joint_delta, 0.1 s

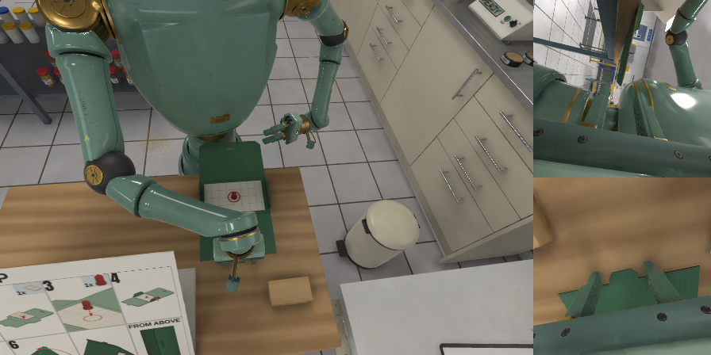R joints 58 11 -62 70 85 -113 101, 522 -76 13, 0 0 -100, -27 -96 0, 60. L joints -25 48 -28 99 164 -73 -29, 159 156 3, 9 -100 0, 0 0 100, 33. Torso joints 335. Base. Camera 713 -142 727, -47 27 -84, 39 92 8

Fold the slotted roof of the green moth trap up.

L502469505511455518518492 B500500500
